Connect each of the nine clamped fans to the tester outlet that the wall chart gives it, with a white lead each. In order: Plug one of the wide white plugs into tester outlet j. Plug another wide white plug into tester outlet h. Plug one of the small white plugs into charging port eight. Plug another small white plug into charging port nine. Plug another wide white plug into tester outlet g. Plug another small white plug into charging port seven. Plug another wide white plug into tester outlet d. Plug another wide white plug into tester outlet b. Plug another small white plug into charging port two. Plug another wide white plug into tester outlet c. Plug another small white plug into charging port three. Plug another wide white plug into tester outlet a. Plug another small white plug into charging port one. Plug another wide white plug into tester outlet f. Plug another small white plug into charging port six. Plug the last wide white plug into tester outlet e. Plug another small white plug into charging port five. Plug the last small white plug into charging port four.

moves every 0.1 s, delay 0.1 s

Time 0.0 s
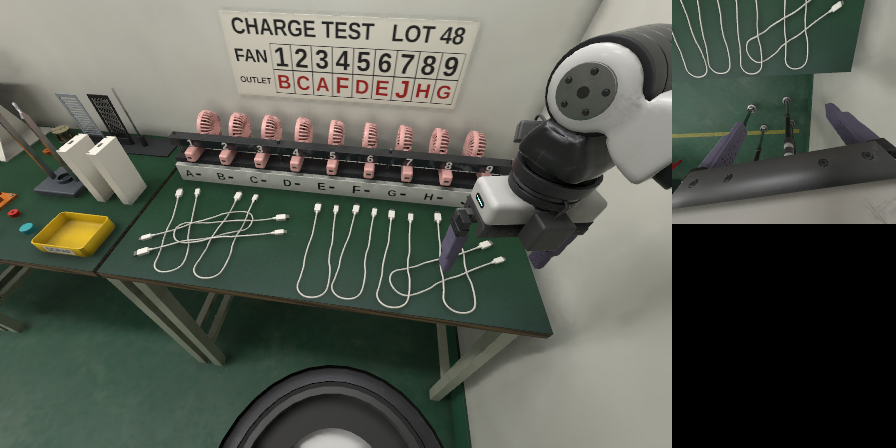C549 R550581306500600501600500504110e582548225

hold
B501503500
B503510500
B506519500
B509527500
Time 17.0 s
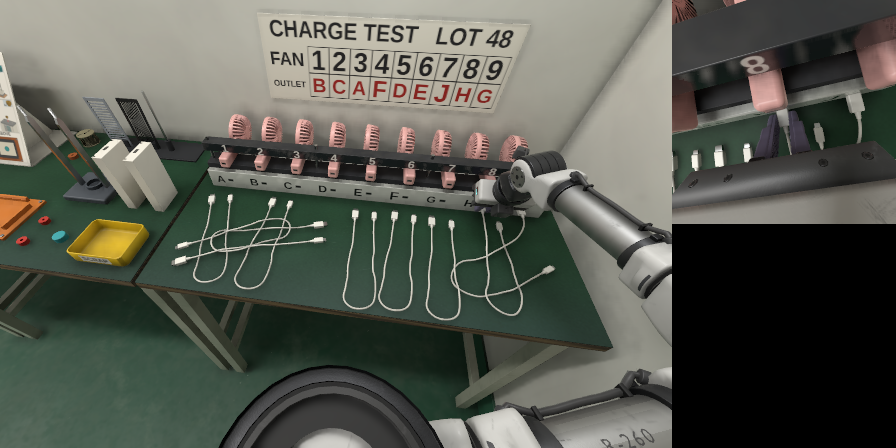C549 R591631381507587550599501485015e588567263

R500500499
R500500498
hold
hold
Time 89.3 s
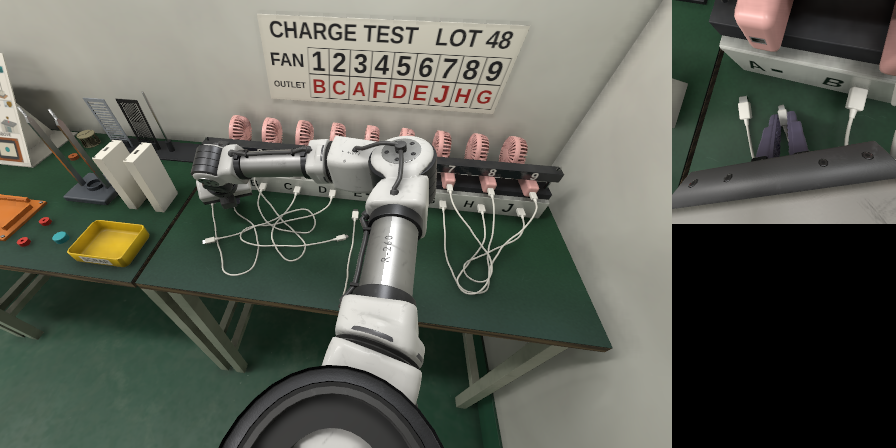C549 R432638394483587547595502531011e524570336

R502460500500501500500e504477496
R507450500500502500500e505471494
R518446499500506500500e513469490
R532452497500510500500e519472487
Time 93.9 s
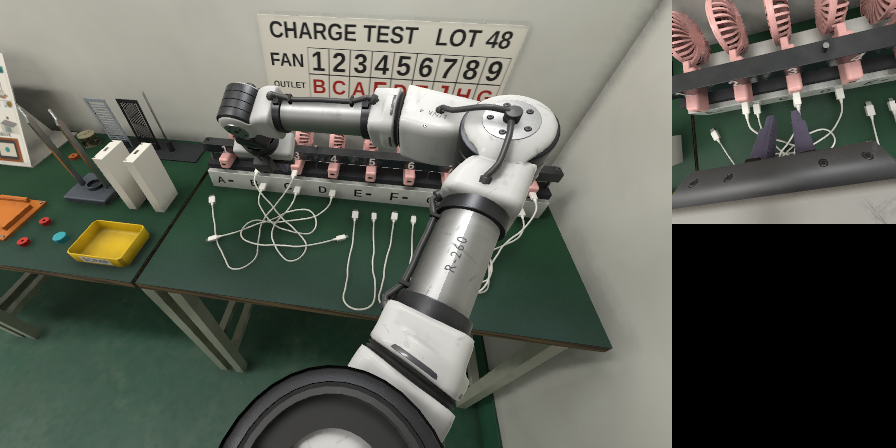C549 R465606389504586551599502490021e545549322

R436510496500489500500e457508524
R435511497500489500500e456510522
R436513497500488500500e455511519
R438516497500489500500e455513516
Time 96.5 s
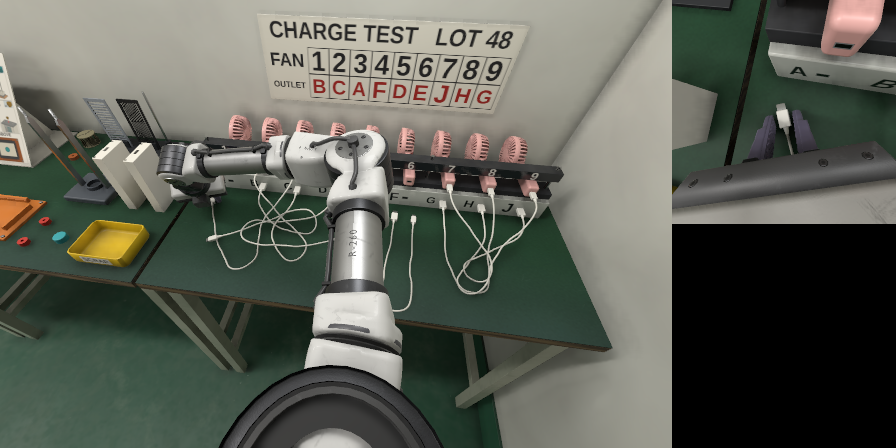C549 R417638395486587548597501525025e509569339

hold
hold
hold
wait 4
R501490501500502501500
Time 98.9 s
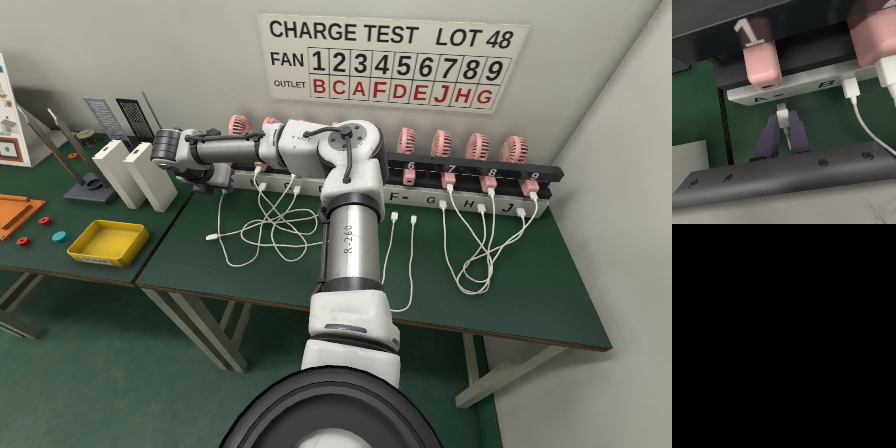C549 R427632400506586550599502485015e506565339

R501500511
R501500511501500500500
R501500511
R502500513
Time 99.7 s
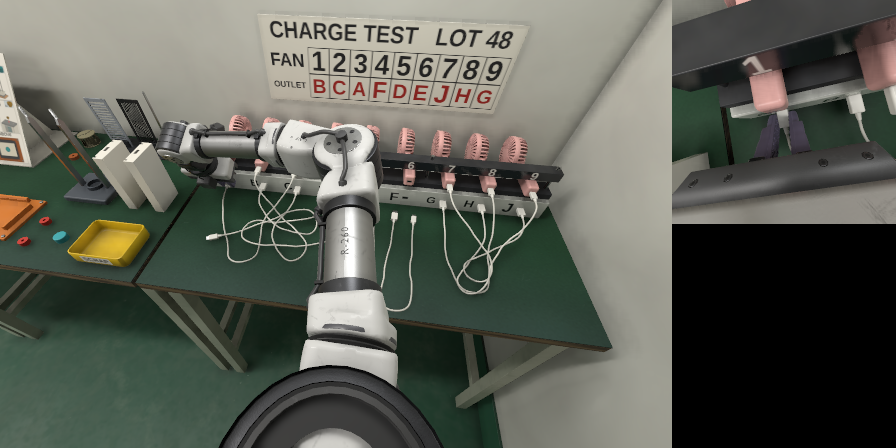C549 R428632405506587549599501485015e505567339

R500500499
hold
hold
R500500500500500500510
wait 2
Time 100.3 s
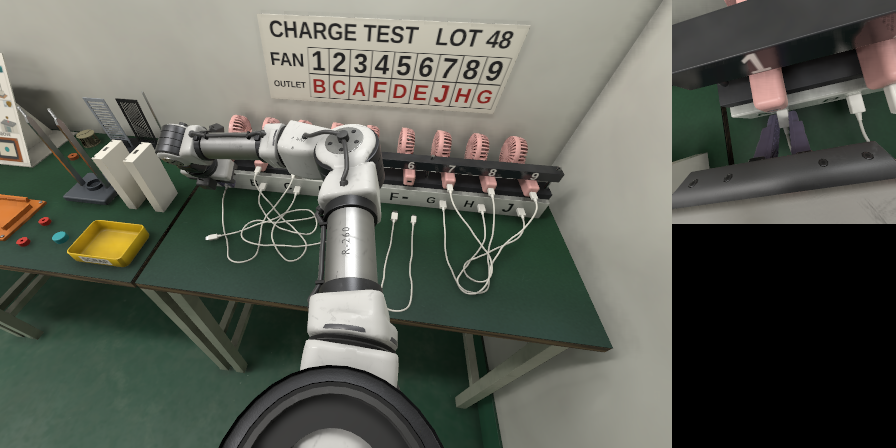C549 R428632405506586551599502485015e505567339

R500500500
hold
hold
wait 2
R499489493500499500500e502491499
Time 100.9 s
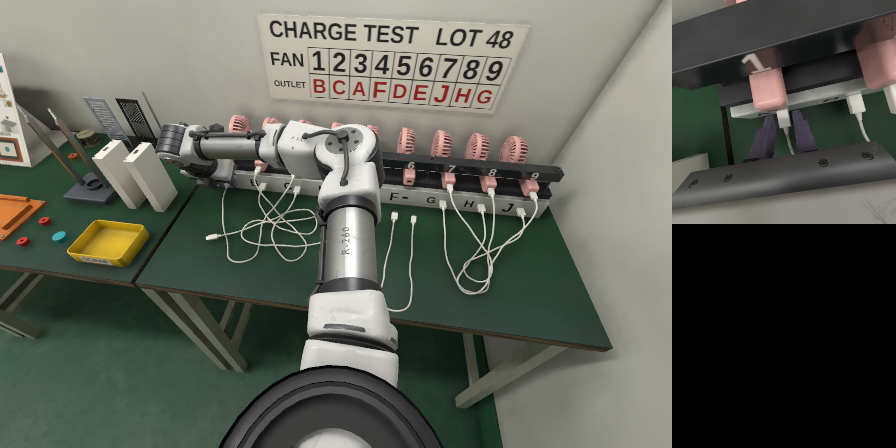C549 R428632405506586551599502485025e505567339

R499480486500495500500e510483497
R500482481500484500500e522485496
R501492479499474500496e534492494
R501499479499467500500e538499493
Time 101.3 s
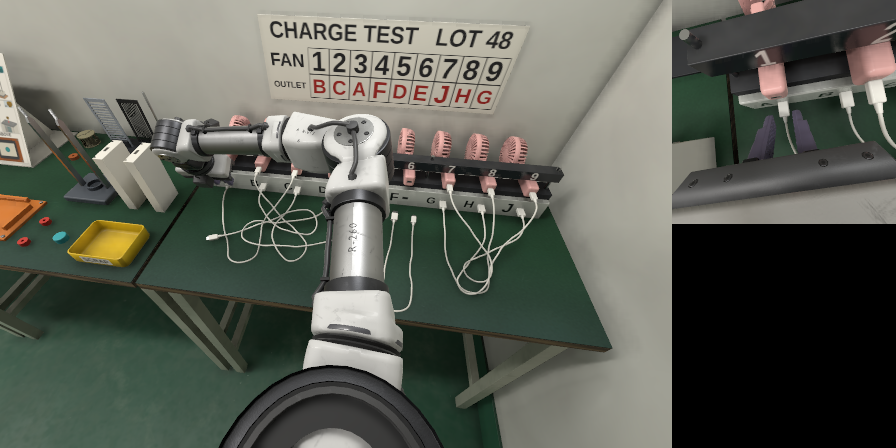C549 R428627400501586551600502495025e510562338

R501501479499464500500e538502492
R501501478499464500500
R502501477500464500500
R502501476500463500500
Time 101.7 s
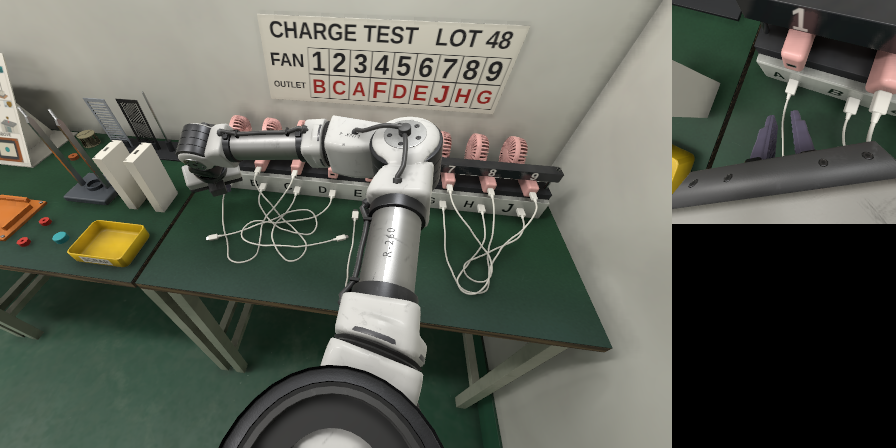C549 R428626391477586545590501544021e526563334

R503501476499463500500e526510491
R503501476499464500500e522513492
R503501476500464500500e519517493
R504501475500464500500e514521495
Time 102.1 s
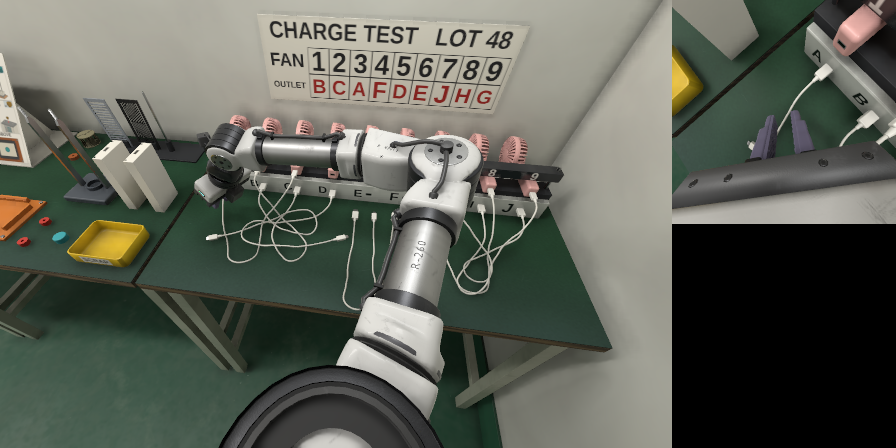C549 R429626381457586527555501584021e537567331

R504501476500464500500e508520497
R504501477500465500500
R505501479500468500500
R504501484500475500500
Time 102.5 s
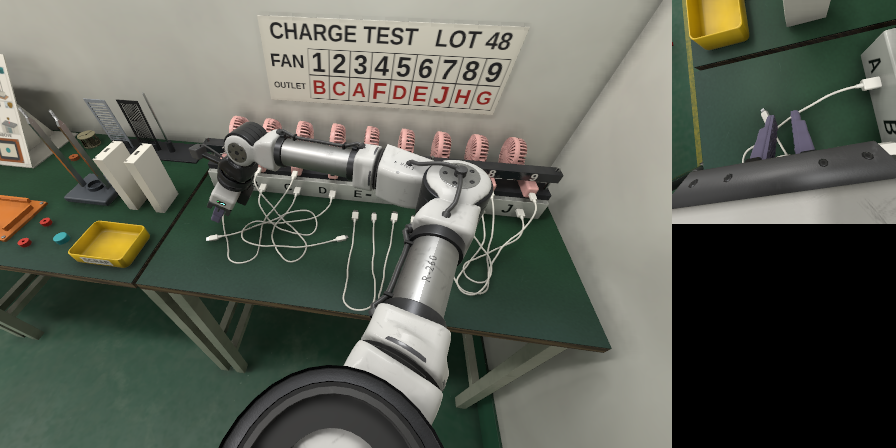C549 R431627370448586503506500600021e542576329

R503502488499483499500
R501503493500490499500
R501503497500495500500
R500502499500498500500
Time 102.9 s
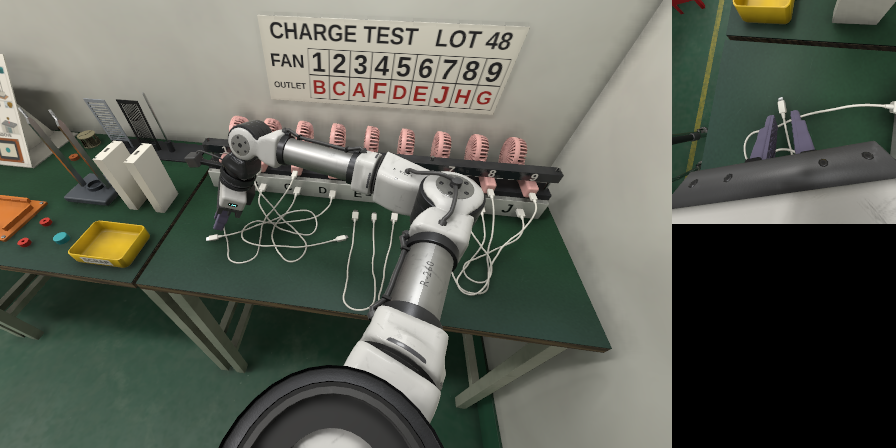C549 R432628365450586489478500598021e541581329

Re499495501
hold
hold
R500499500
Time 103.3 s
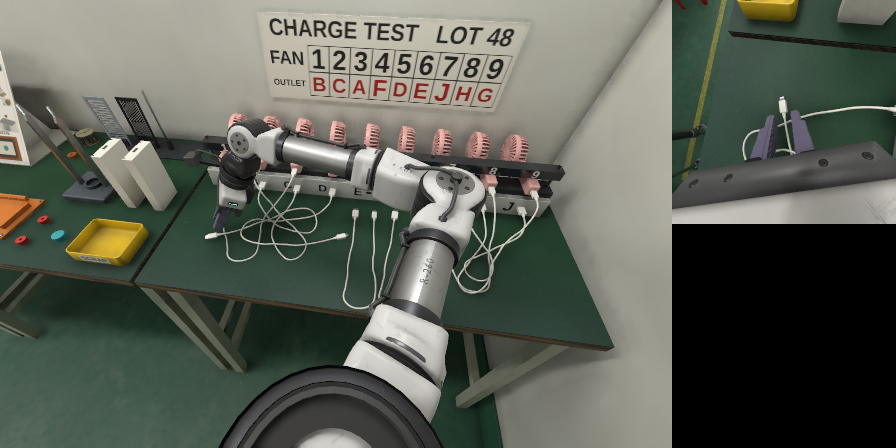C549 R432626365450586488477500597021e541578330

hold
hold
hold
R494506498501500498500
R489512496501500495500
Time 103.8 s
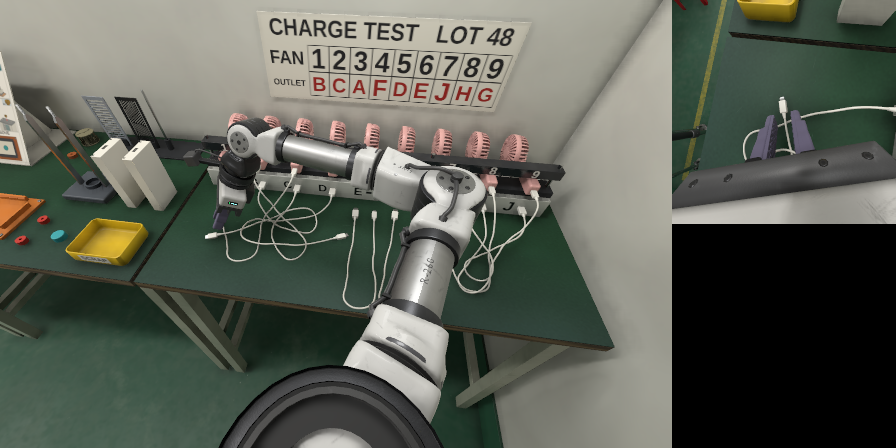C549 R432626365450586488477500597021e541578329

R487519495501500495500
R489522496501500496500
R493519498e491502504
R497513499
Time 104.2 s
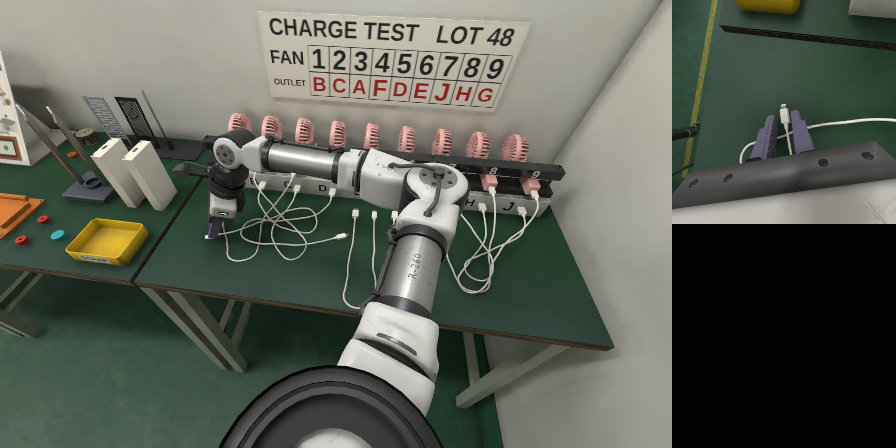C549 R427633363456589489477500597021e535579332

R500507500
hold
hold
R500502500500500499479
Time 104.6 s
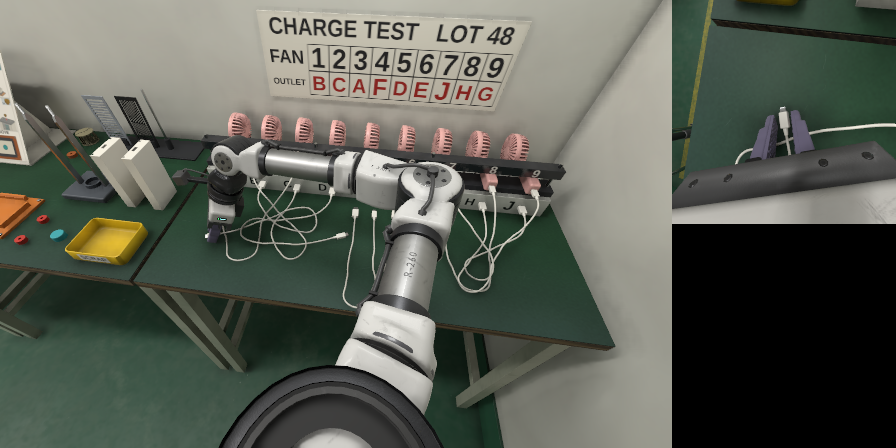C549 R427636363456589490477500597021e534578333

hold
hold
hold
hold
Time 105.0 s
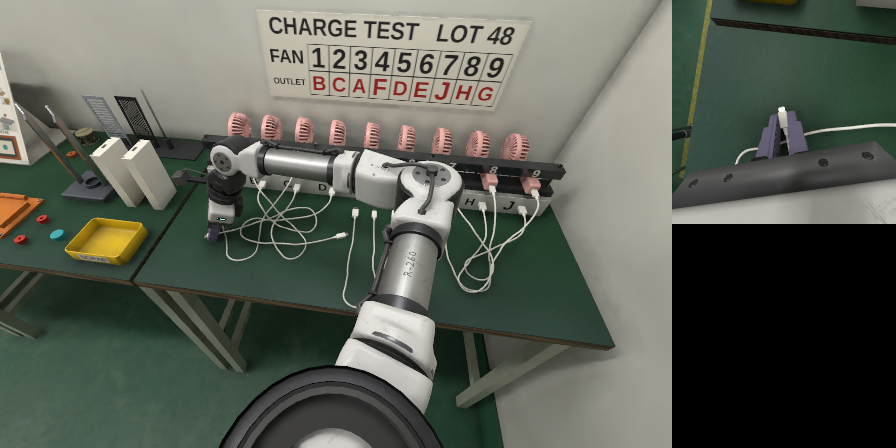C549 R427636363456589490477500597011e534578333

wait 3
R500490501500502500500
R499478503500506500500
R499475509500515501500
R498480515500525501500e503480498
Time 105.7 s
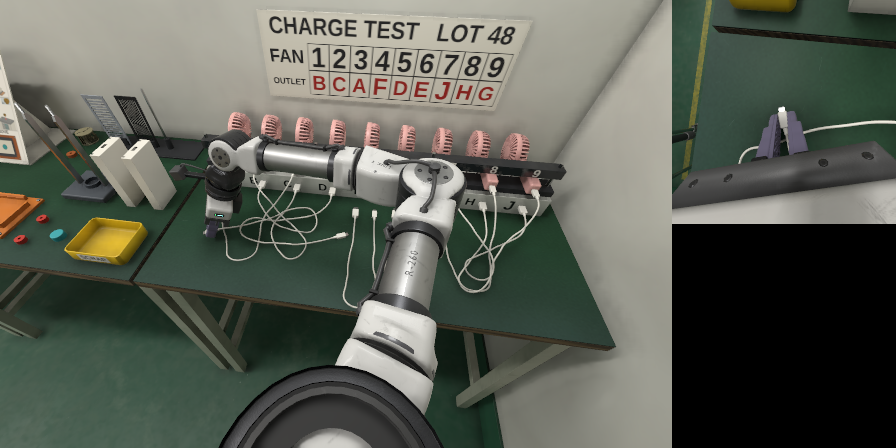C549 R427632363456589491481500598011e535576332

R497486519500532502500e504477497
R497489521500534502500e500476498
R498491521501535502500e496476499
R499491521501536502500e491475500
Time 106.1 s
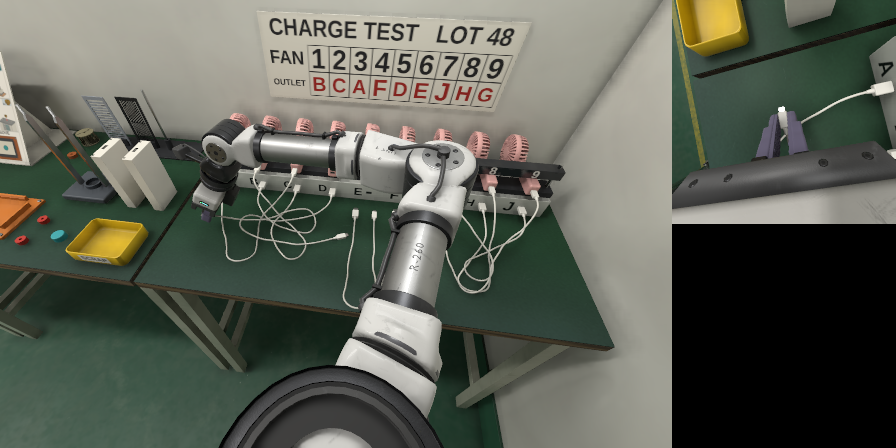C549 R425626371455589510523501597011e535568332

R499490520501536502500e489475500
R500491520501535502500e483479502
R501491521502535501500e480481503
R501490520502536501500e476483504
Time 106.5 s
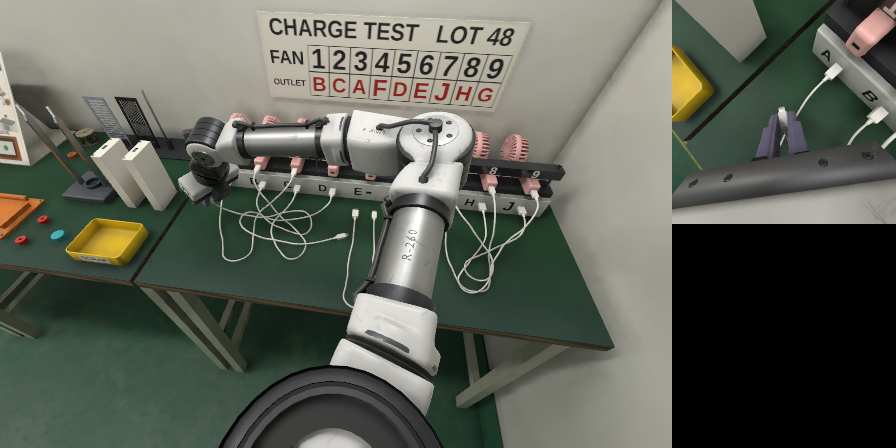C549 R425622379464587533568501573011e531558332

R501490520502536501500e473485504
R502490519502535501500e470487504
R502491518502534501500e468489504
R502491517502532501500
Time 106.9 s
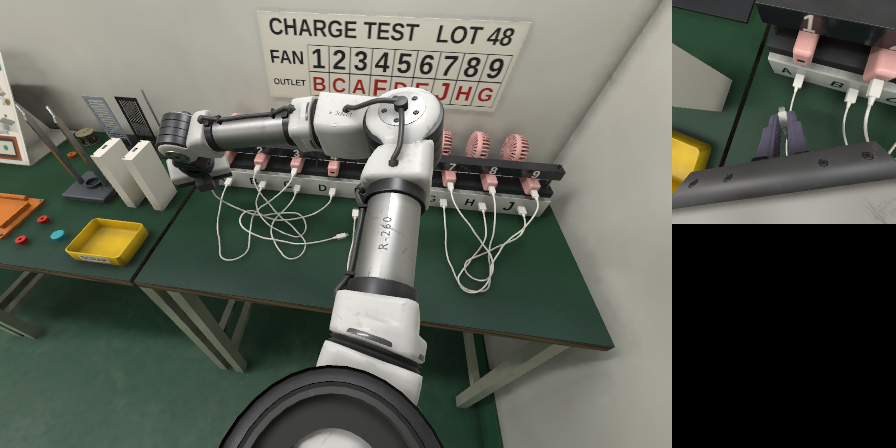C549 R426618388484586548595501530011e520551333

R502494515502527500500
R502497514501521500500
R502500512501513500500
R502502510501506500500
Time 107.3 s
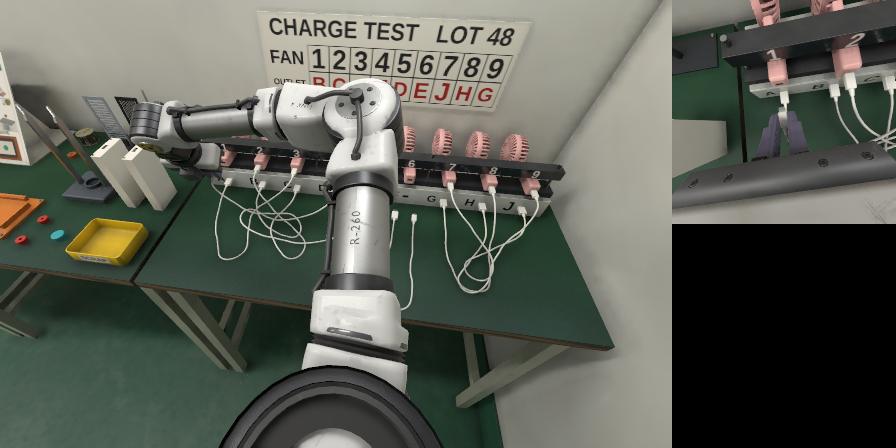C549 R426615394504585552600501490011e508550335

R502503506
R501502503
hold
R500500501
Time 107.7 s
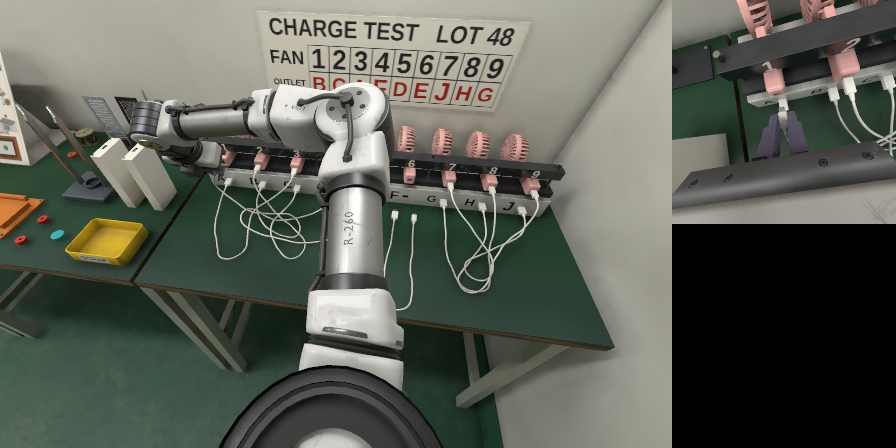C549 R427616397507585553599501485011e506552336

hold
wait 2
R499497504
R499495507e497496499
R500496508499500500500
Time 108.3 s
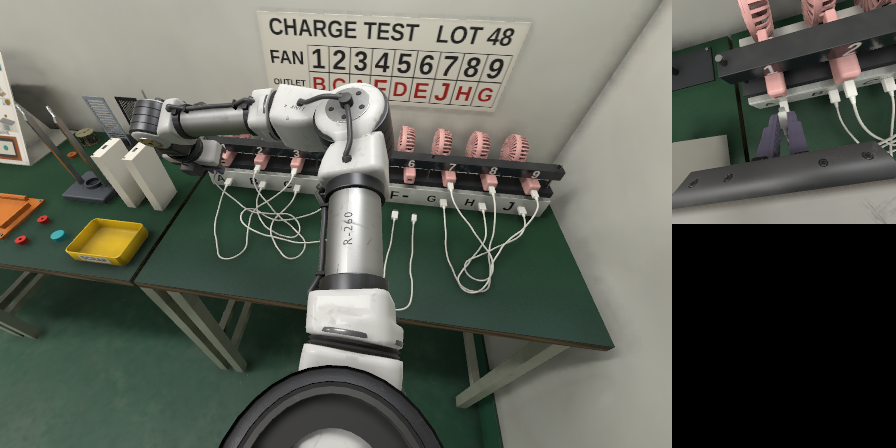C549 R427616399507585552599502485011e506552336

R501498508
hold
hold
hold
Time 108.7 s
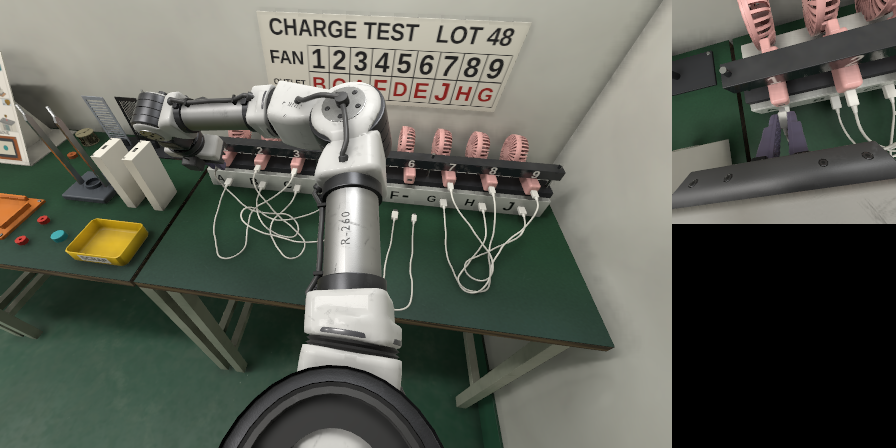C549 R427615401507585552599501485011e505551336

hold
hold
R500500502
R500500503
hold
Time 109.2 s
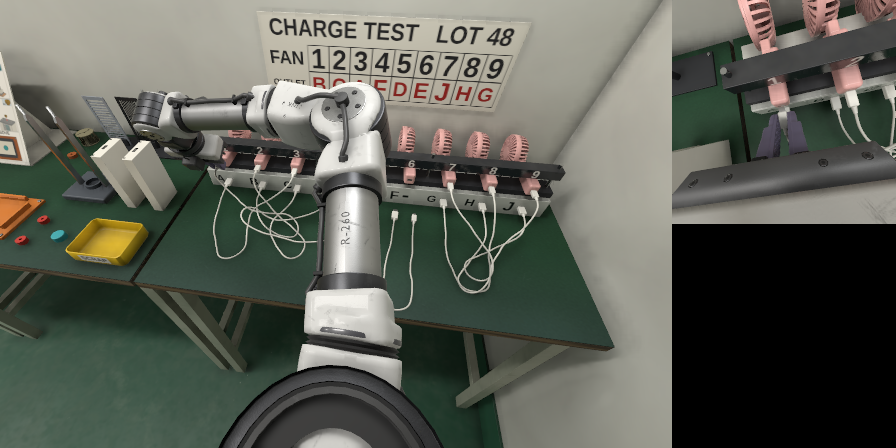C549 R427615401507585552599501485011e505551336

hold
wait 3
R500500502
R500500503
R500500502
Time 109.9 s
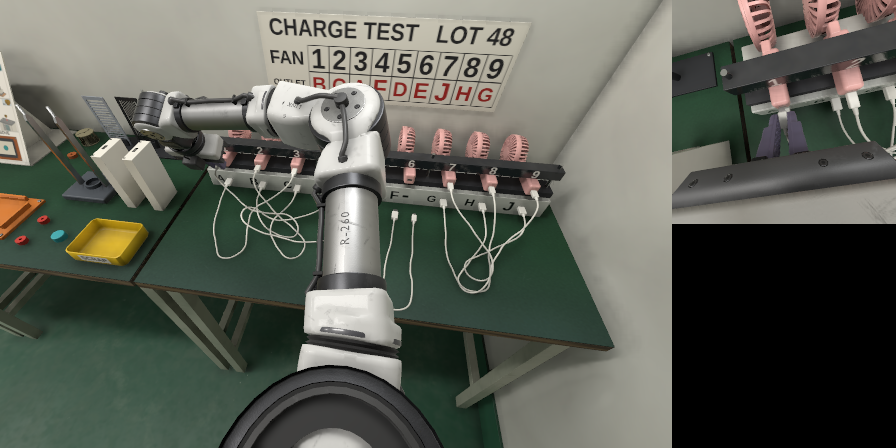C549 R427615402507585552599501485011e505552336

hold
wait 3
R500502499
R500504497499500501500
R500504497
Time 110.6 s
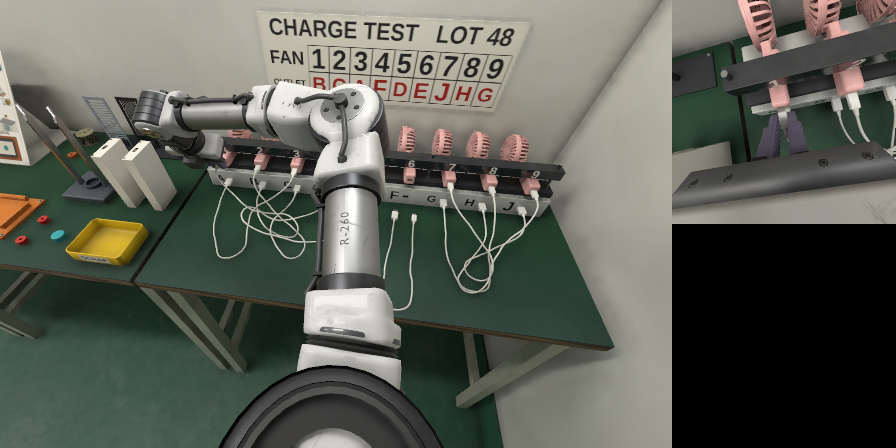C549 R427615402507585552599501485011e505552336

hold
hold
hold
R500502500
R501503501
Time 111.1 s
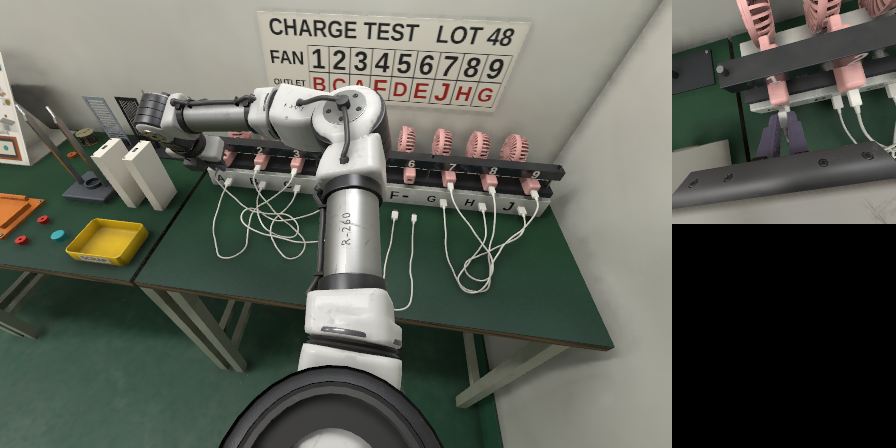C549 R427616401506586551599502485011e505553336

R501502504
R502501508
R502501511
R502501512
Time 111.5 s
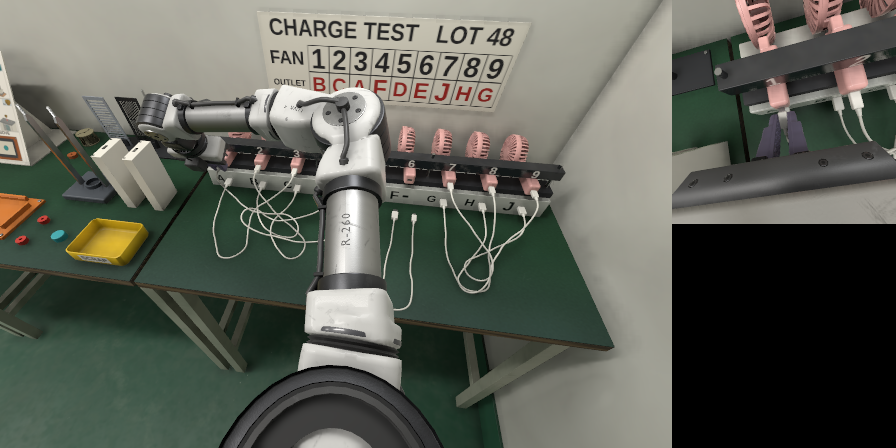C549 R427617403506586550599502485011e505554336

R502501511
hold
R501501504
R501501500
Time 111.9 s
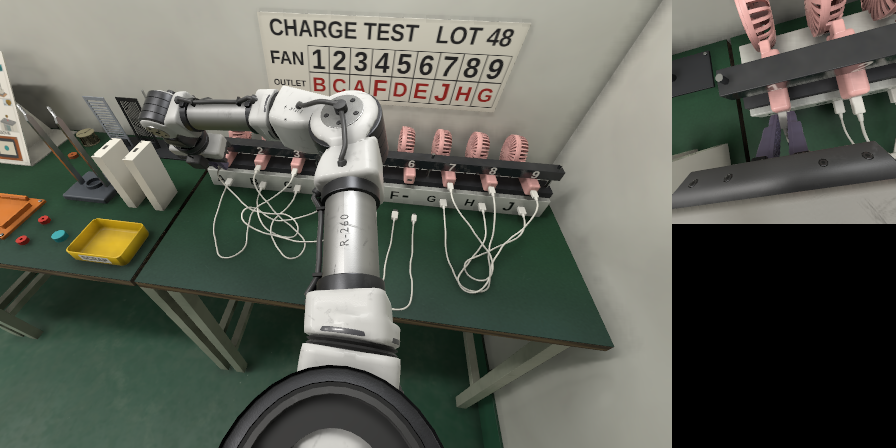C549 R428617404506587549599502485011e505554337

Re499495499
R501501500
hold
hold
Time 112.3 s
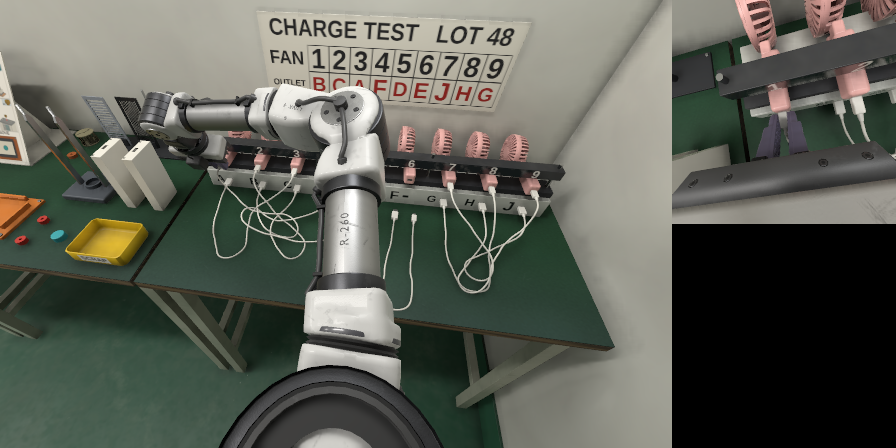C549 R428617404505586551599502485011e505553336

hold
R500500499
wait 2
R501501499500501499510
R501501500
hold
